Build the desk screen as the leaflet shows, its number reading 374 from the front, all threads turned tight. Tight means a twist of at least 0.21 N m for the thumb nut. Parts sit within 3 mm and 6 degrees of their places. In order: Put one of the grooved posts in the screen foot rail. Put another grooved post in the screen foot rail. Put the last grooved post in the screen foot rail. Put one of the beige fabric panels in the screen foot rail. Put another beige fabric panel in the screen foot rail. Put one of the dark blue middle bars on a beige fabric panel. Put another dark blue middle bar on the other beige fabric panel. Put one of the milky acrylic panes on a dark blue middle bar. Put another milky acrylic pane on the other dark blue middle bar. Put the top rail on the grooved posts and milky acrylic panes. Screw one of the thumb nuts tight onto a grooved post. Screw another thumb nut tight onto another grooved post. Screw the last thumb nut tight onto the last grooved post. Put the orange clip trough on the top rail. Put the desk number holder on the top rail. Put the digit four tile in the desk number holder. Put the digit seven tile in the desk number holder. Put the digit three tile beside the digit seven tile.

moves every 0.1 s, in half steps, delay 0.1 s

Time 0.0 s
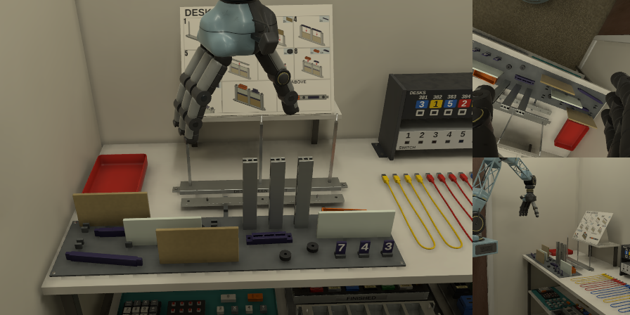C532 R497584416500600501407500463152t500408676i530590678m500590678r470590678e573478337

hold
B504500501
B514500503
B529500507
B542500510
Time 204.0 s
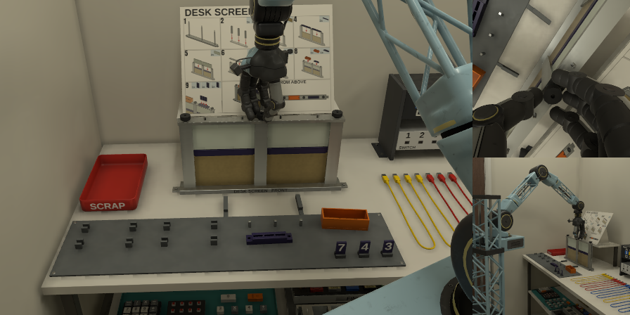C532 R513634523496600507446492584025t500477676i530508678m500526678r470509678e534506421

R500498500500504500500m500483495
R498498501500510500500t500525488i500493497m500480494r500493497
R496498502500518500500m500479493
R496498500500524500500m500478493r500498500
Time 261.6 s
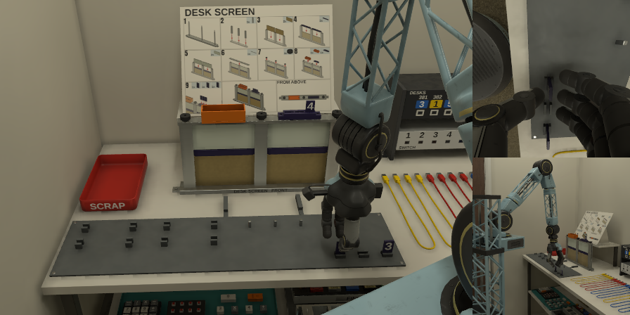C532 R555681451500599511499489599016t500479676i530519678m500519678r470519678e556498420

R501516502501500502500
hold
hold
hold
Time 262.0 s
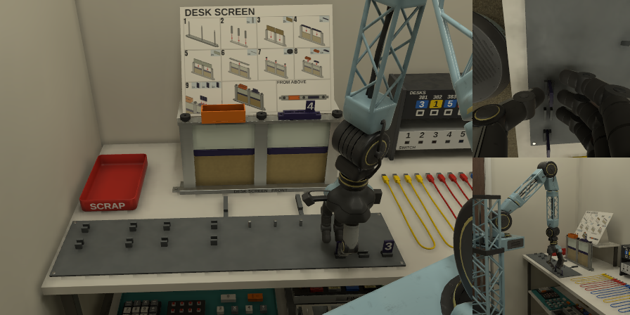C532 R555684451500599511499489599016t500479676i530519678m500519678r470519678e566502426

hold
hold
Rt500501500m500498500
Rt500509500m500494500
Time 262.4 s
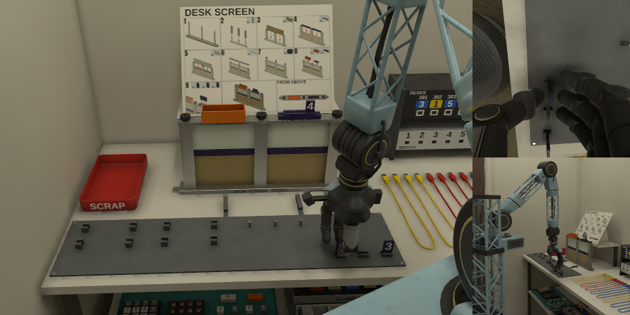C532 R555684451500599511499489599016t500479676i530519678m500519678r470519678e566502426

hold
Rt500507500m500494500
Rm500496500
hold
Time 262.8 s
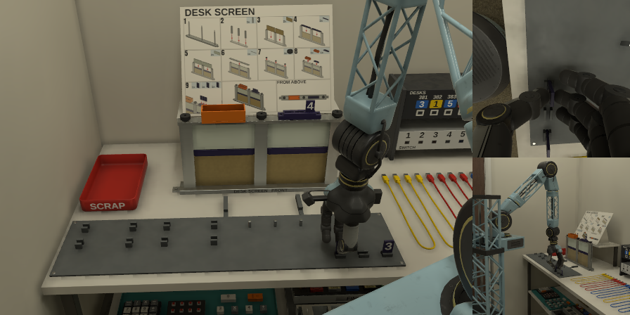C532 R555684451500599511499489599003t500486676i530519678m500513679r470519678e566501426

Rt500502500m500496499
Rt500503500m500495499
Rt500504500m500493498
Rt500505499
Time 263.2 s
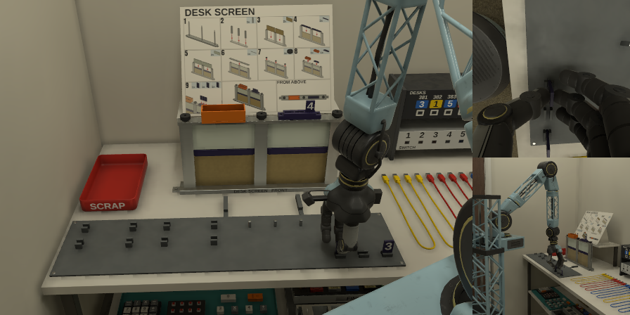C532 R555684451500599511499489599001t500487676i530519678m500511679r470519678e566501426

Rt500505498m500492497
Rt500505497m500492496
hold
hold
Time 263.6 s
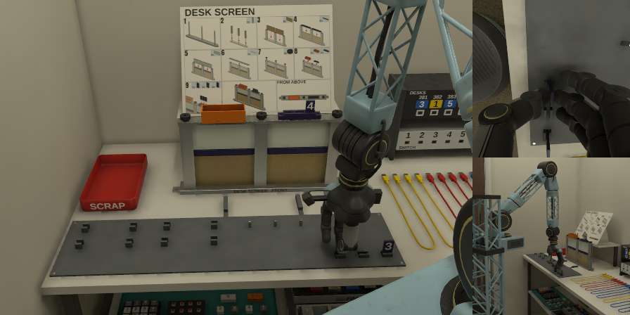C532 R555684451500599511499489599000t500487676i530519678m500511678r470519678e566501426

R500498500
R500486500
R500474500
R498470501499500498500
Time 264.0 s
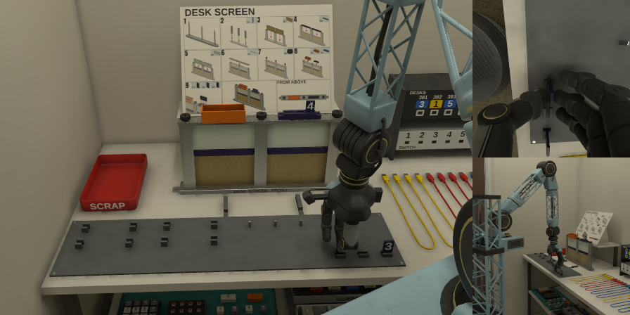C532 R556682451500599511499489599000t500487676i530519678m500511678r470519678e564501424

R499472503
R498472505
R500472504
R502474504501500497500
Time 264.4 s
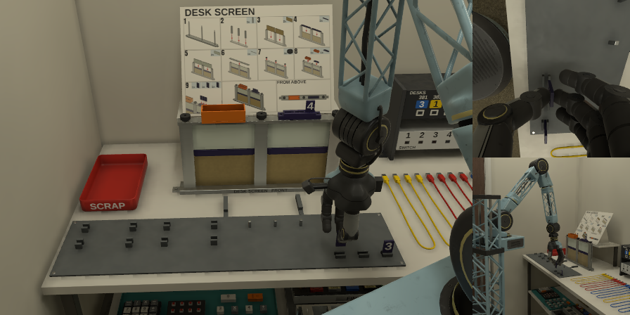C532 R555675452500599511499489599000t500487676i530519678m500511678r470519678e546496414

R496472512e453488465
R492466523500500496500e447490461
R490460534e447492461
R492458538e454492463
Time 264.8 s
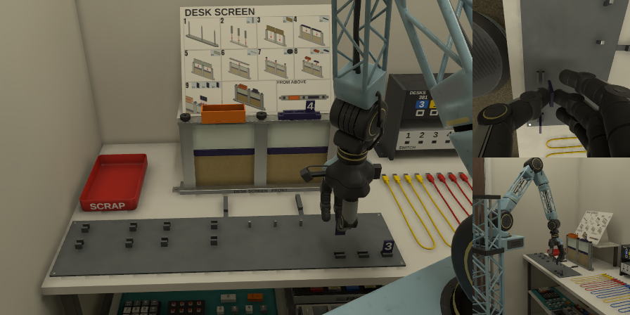C532 R554669455502599511498489599000t500487676i530519678m500511678r470519678e539494409

R487450551500500496500e457494464
R482440570500500494500
R477432585500500494500
R479432589500500494500
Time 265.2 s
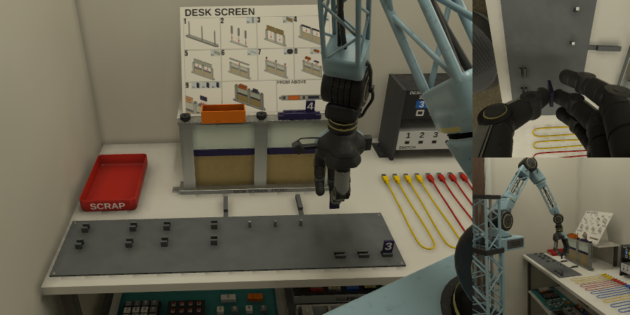C532 R551658467504599511498489599000t500487676i530519678m500511678r470519678e529492401

R480432588501500493500
R480432586501500493500
R476430588501500493500
R478430587
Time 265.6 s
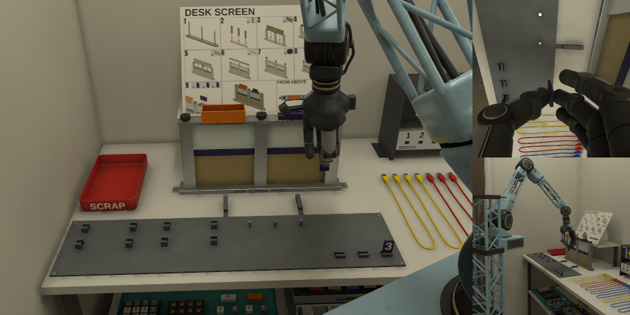C532 R547643486509599511498489599000t500487676i530519678m500511678r470519678e520495397

R478432587500500496500e474522511
R478432587500500494500
R472440590500500494500
R473448591502500495500
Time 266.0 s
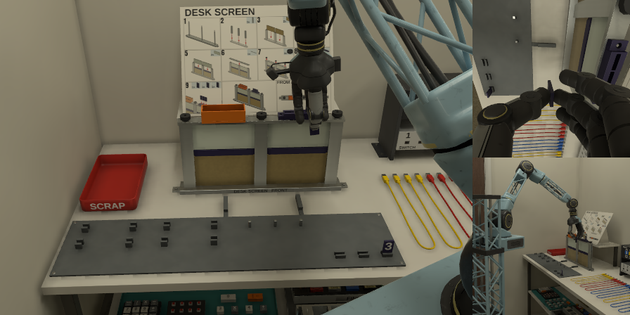C532 R542628504513599510497490599000t500487676i530519678m500511678r470519678e515499399

R476464584
R478480572501500497500
R480496556501500497500
R486504538
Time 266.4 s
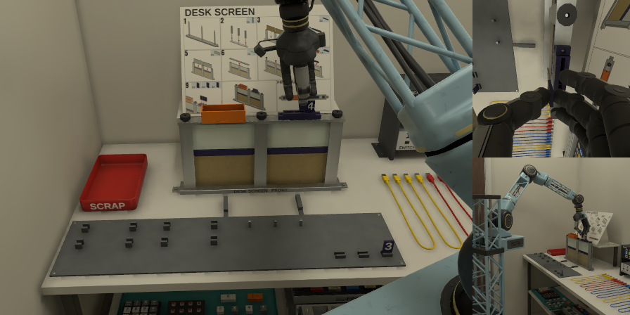C532 R537621520516598510498490599000t500487676i530519678m500511678r470519678e513506407

R491506521e490520513
R499506507500500500500e492512506
hold
R500502500
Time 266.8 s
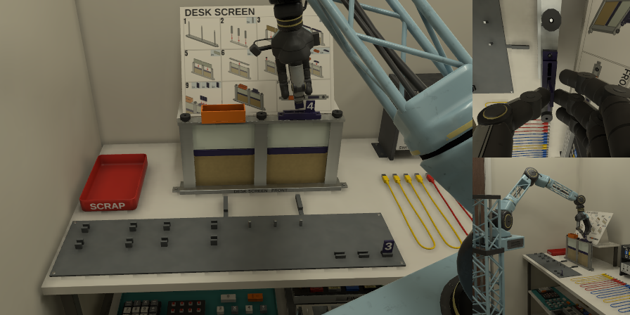C532 R535622524516598510497490599000t500487676i530519678m500511678r470519678e511511411

hold
hold
hold
R503502501
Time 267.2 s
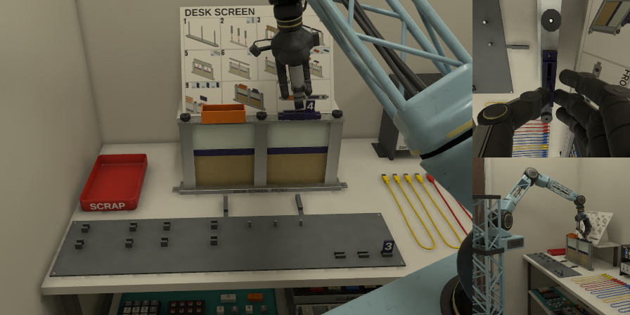C532 R535623524516598511497490599000t500487676i530519678m500511678r470519678e511511411

R503504501
R503508501
R500510500
R498508501
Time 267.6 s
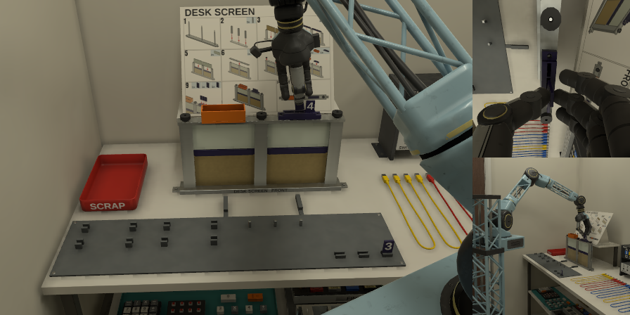C532 R536624524516598511497490599000t500487676i530519678m500511678r470519678e511511411

R496506500
R496504500
R497504499
R502504499502500506500
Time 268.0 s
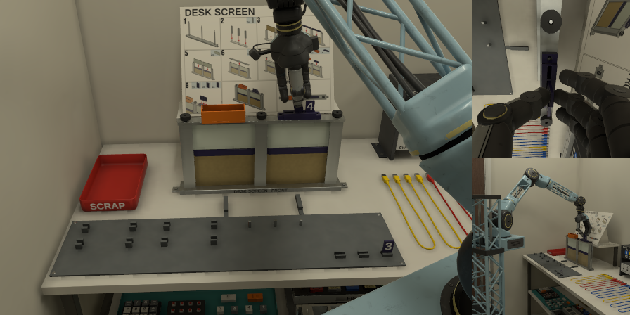C532 R535625524516598511497490599000t500487676i530519678m500511678r470519678e511512412

R507506497504500514500
R512504497503500518500
R513506499501500519500
R509506501502500516500
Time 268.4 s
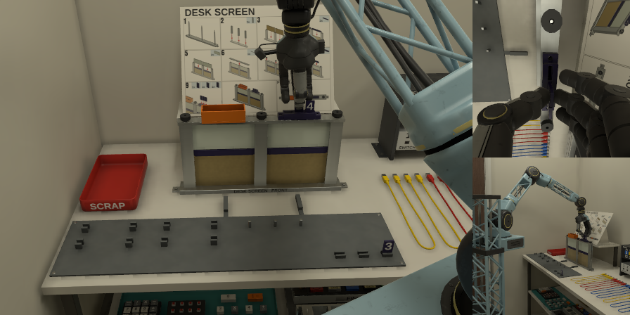C532 R536626524507599512498488599000t500487676i530519678m500511678r470519678e515509412

R506506500501500513500
R506502498499500509500
hold
hold
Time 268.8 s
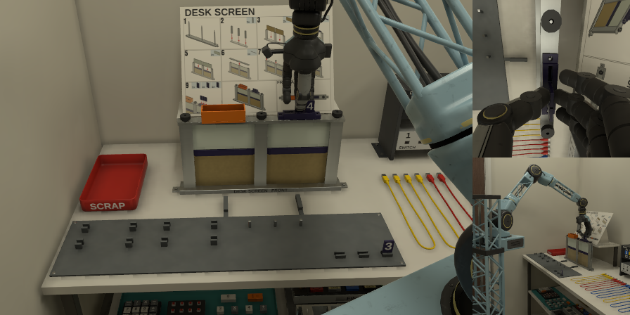C532 R537627524499599513499487599000t500487676i530519678m500511678r470519678e522506414

R500500500
hold
hold
Rt500497500m500502500
Rt500492500m500504500
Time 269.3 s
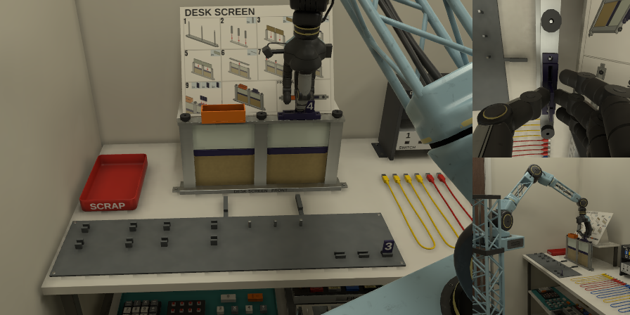C532 R537627524499599513499487599001t500487676i530519678m500511678r470519678e522506414

Rt500491499m500505500
hold
Rt500499500m500501500
Rt500503501m500499500
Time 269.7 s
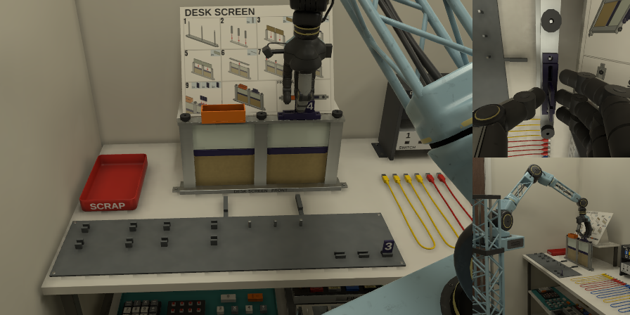C532 R537627524499599513499487599013t500479675i530519678m500516678r470519678e522506414

hold
hold
Rt500502500
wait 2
Rt500496500m500505500
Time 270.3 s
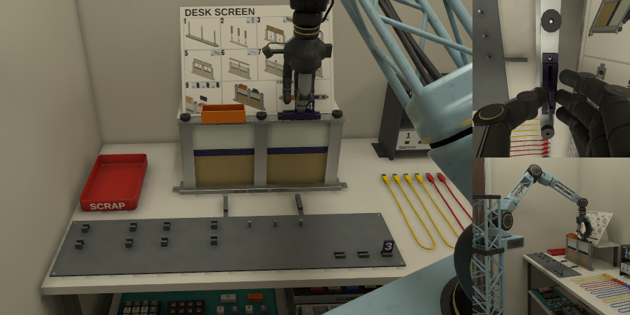C532 R537627524499599513499487599008t500483676i530519678m500514678r470519678e522506414

R500496500
R500478500m500504500
R501462497
R507456491
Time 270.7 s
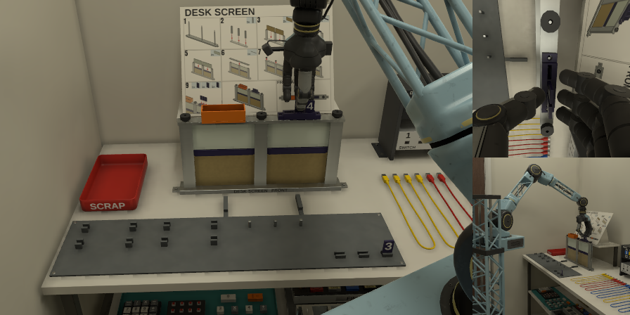C532 R537623524499599513499487599016t500479676i530519678m500519678r470519678e523504412

R514464481
R526486463
R537506443e508470468
R550526427
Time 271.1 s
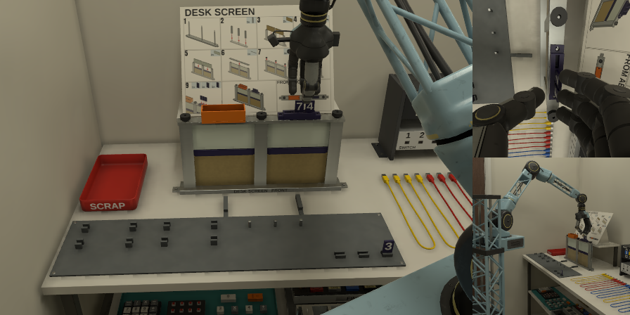C532 R542620517499599513499487599016t500479676i530519678m500519678r470519678e525498407

R555538419499500498500
R558548415
R558552415
R554558417
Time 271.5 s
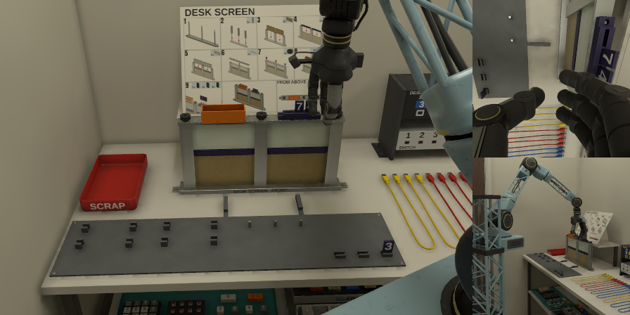C532 R554629499499599513499487599017t500479676i530519678m500519678r470519678e530492401

R553562419497500499500e523490497
R552564422e523494503
R549566421e530496509
R549568421498500501500e536496518
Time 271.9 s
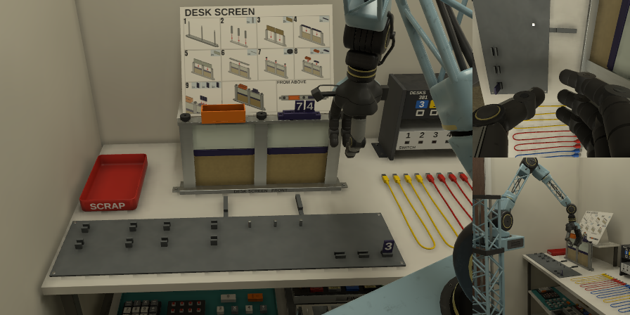C532 R564641485500599512499488599017t500479676i530519678m500519678r470519678e535490401

R548570424
R545572427
R544574428e545512535
R540572429e532520541
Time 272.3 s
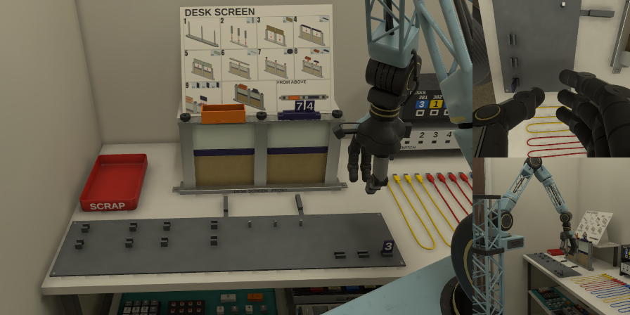C532 R574656469500599512499488599017t500479676i530519678m500519678r470519678e544490406

R535572433e530526546
R530564442e540524544
R527554450498500501500e540522540
R517538463e523518529
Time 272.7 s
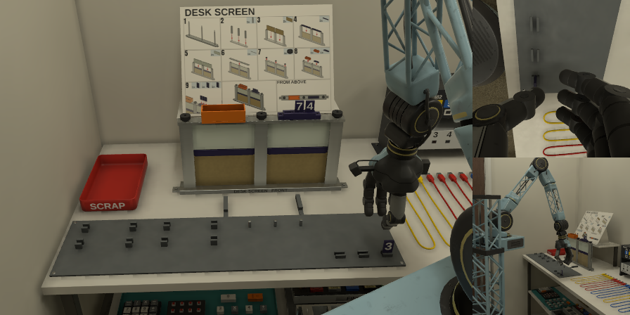C532 R581671456500599511499489599017t500479676i530519678m500519678r470519678e552494415

R509526475
R505514487
hold
hold
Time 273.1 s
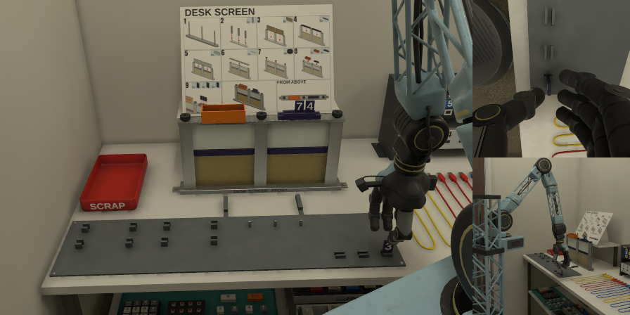C532 R583676452500599511499489599017t500479676i530519678m500519678r470519678e557497420

hold
R500516500
R500534500500498500500
R501540502
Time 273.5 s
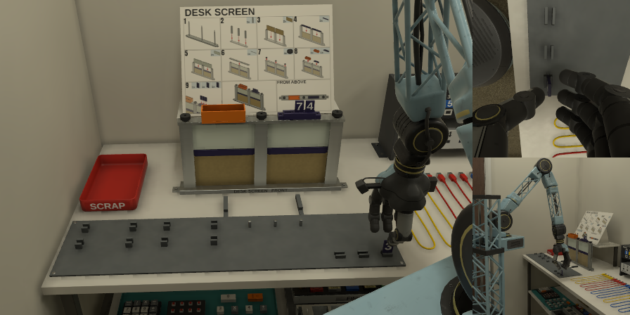C532 R583678452500599511499489599017t500479676i530519678m500519678r470519678e557498421

R501534502500498500500
R500520500
hold
hold
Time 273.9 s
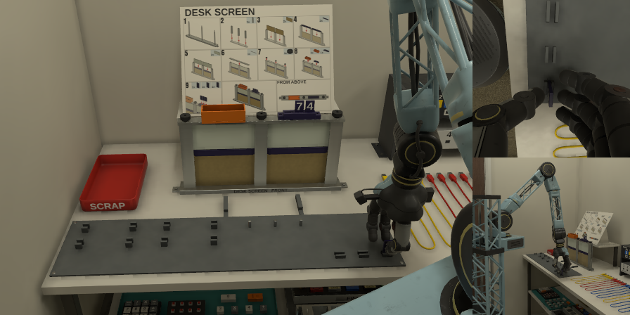C532 R583684452499599511498489599017t500479676i530519678m500519678r470519678e557504427

hold
Rt500509500m500495501
hold
Rm500494500
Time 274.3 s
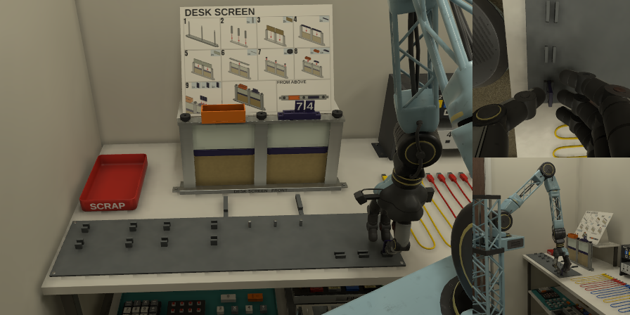C532 R583684452499599511498489599012t500482676i530519678m500517679r470519678e557504427

Rm500494499
Rt500501500m500496499
Rm500496499
Rt500501499m500495499
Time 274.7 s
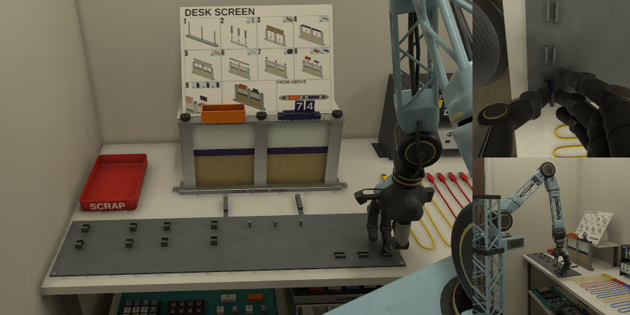C532 R583684452499599511498489599002t500487676i530519678m500513679r470519678e557504427

Rt500502499m500493498
Rt500503498m500492497
Rt500504498m500492497
Rt500505498
hold
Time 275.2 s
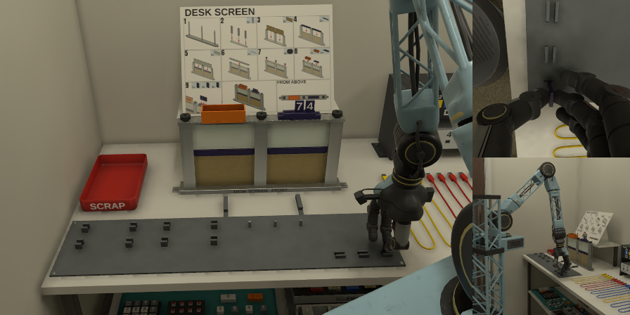C532 R583684452499599511498489599001t500486676i530519678m500510678r470519678e557504427

R500498500
R500486500
R498470501
R497452503501500497500e491462458
R493442505e459462448
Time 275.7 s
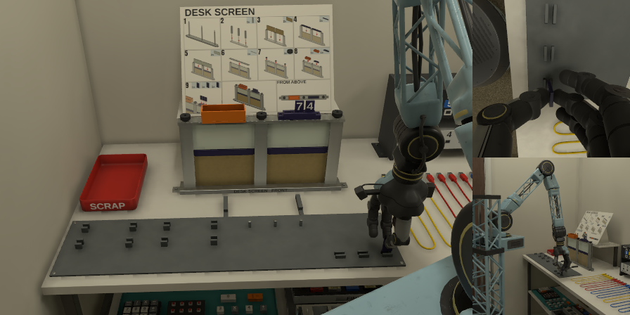C532 R583678452500599511498489599001t500486676i530519678m500510678r470519678e557499422

R480440515e445464445
R471442525498500496500e445470447
R466442534e442476448
R456440544500500496500e439480447
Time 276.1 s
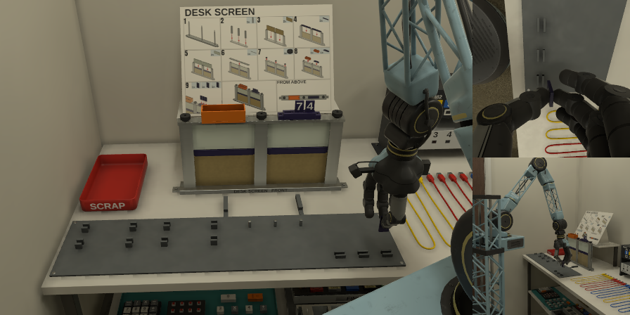C532 R579667456501599511497489599001t500486676i530519678m500510678r470519678e549494413

R446438557500500494500e442484448
R441438566500500494500e448488454
R438438569500500494500e445496462
R437438572
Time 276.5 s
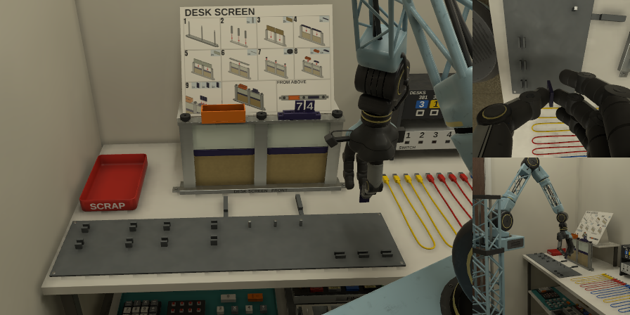C532 R567654468505599511497489599001t500486676i530519678m500510678r470519678e538490403

R436440574500500496500
R436442576500502494500
R437442578500500494500
R437444578500500496500
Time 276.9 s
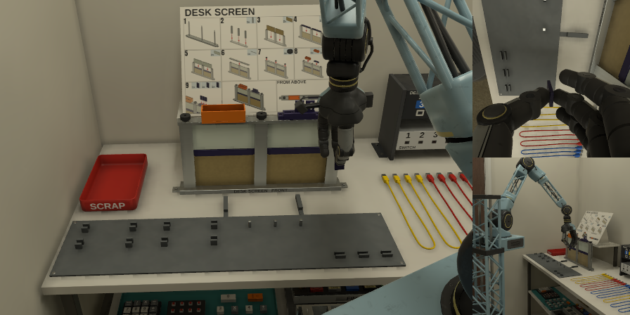C532 R552639485509599510497490599001t500486676i530519678m500510678r470519678e523492396

R442444580500500496500e455526501
R443446582500500496500e457532507
R441446583500500496500
R445452586502500495500
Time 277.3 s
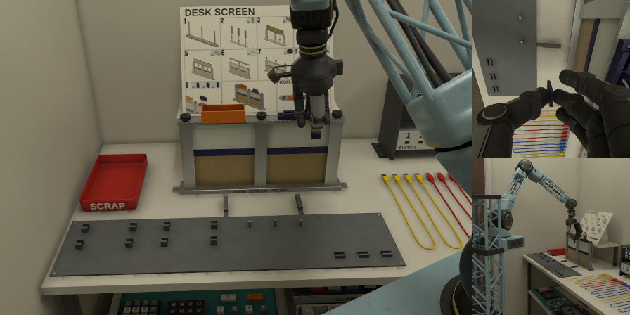C532 R541629500512599510497490599001t500486676i530519678m500510678r470519678e517497397

R447458587
R456472581501500497500
R465486573501500497500
R477500555e484540535
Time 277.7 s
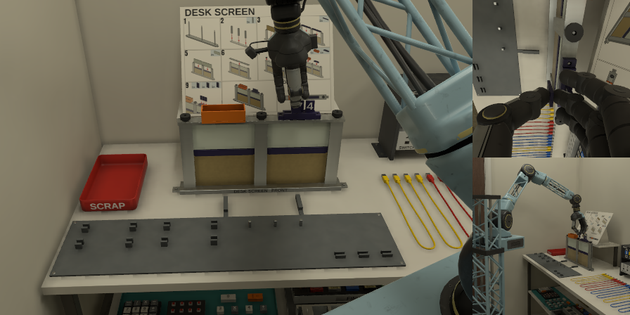C532 R530621519515598510497490599001t500486676i530519678m500510678r470519678e511507406

R488508538
R495510519502500499500
R499508507
R500506500
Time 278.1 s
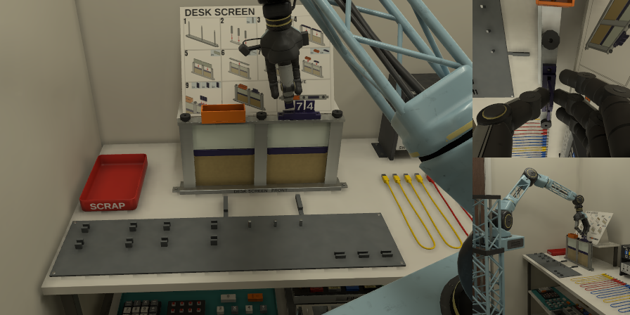C532 R529622524516598510497490599001t500486676i530519678m500510678r470519678e509512409

R500502500
hold
hold
hold
R501502502
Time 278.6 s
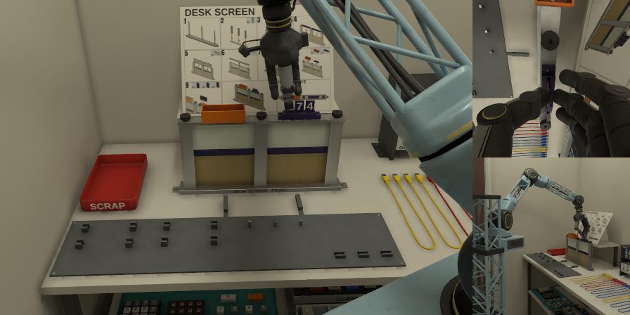C532 R528623524516598511497490599001t500486676i530519678m500510678r470519678e509512410

R503506503
R503508503
R501510502
R497508499
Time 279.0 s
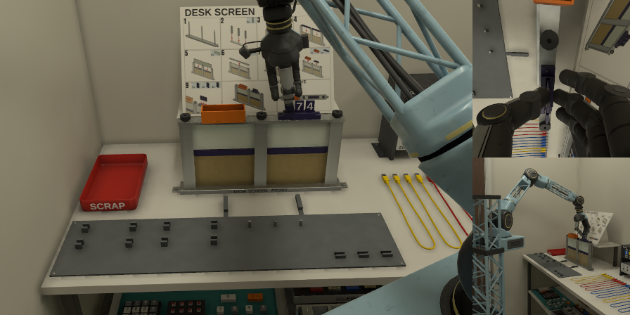C532 R529624525516598511497490599001t500486676i530519678m500510678r470519678e509513411

R493504499
R496502500
R498504501
R504506498502500506500
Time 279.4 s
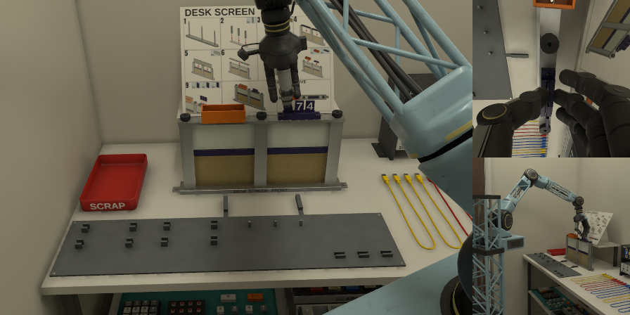C532 R528625524516598511497489599001t500486676i530519678m500510678r470519678e509513411

R507504497504498514500
R512504497503498518500
R512508497501498519500
R508508499500500515500
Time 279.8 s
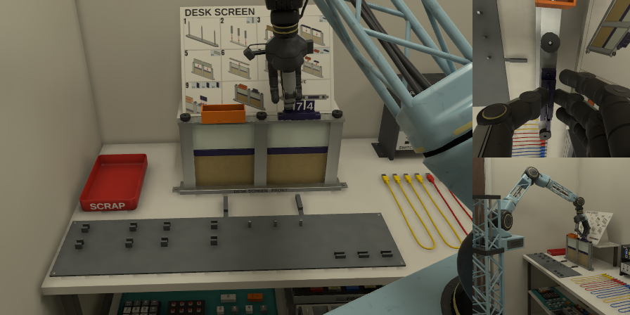C532 R530627524505599513497487599001t500486676i530519678m500510678r470519678e515509411

R506506500501500513500
R504502500501500508500
hold
R502500499
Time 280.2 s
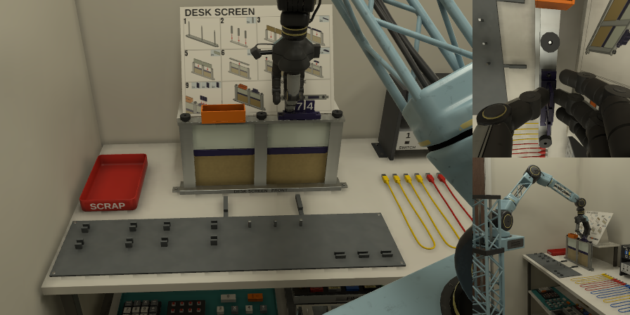C532 R530627524499599513498487599001t500486676i530519678m500510678r470519678e519507413

hold
hold
hold
Rt500495500m500503500
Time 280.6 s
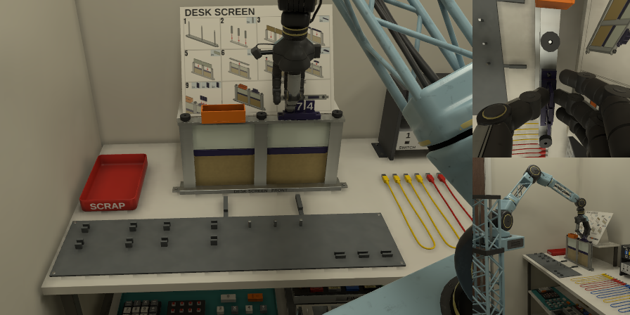C532 R531628524499599513498487599001t500486676i530519678m500510678r470519678e519507413

Rt500493500m500504500
Rt500491500m500506500
Rt500495500m500503500
Rt500501500m500501500
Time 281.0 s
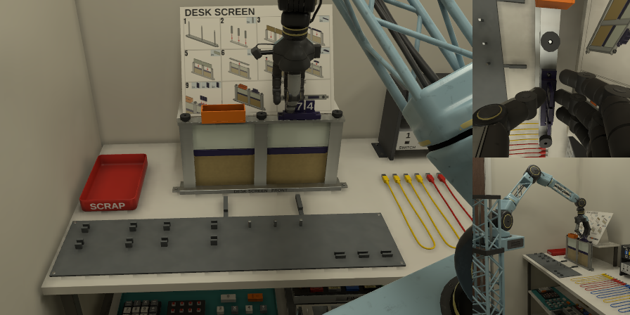C532 R531628524499599513498487599013t500479676i530519678m500515678r470519678e519507413

Rt500504500m500499500
hold
hold
hold
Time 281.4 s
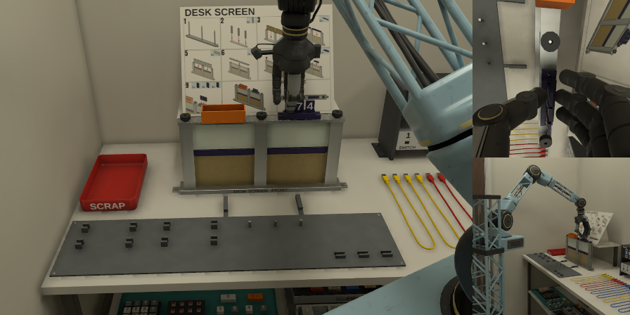C532 R531628524499599513498487599009t500482676i530519678m500515678r470519678e519507413

hold
hold
Rt500496500m500505500
R500496500
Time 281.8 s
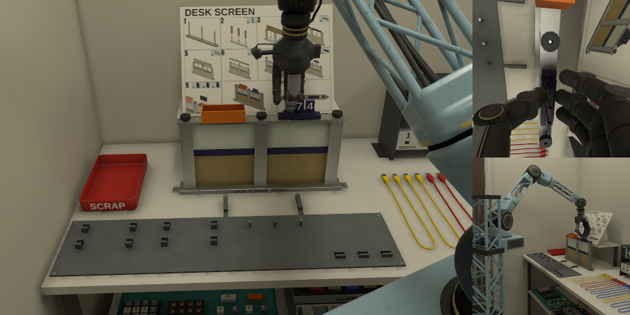C532 R531628524499599513498487599008t500483676i530519678m500514678r470519678e519507413

R499490498m500504500
R499482498
R500476500
R500474500
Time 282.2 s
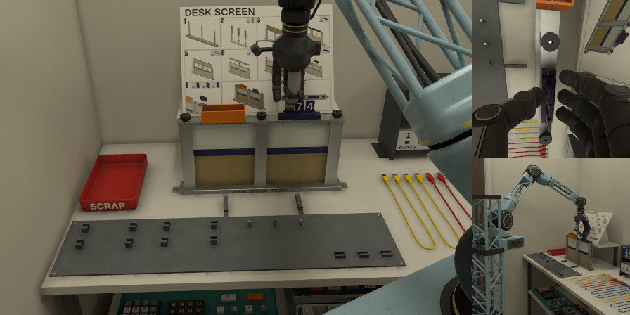C532 R530625524499599513497487599016t500479676i530519678m500519678r470519678e520506412

R500476500
R500482500
hold
R500498500
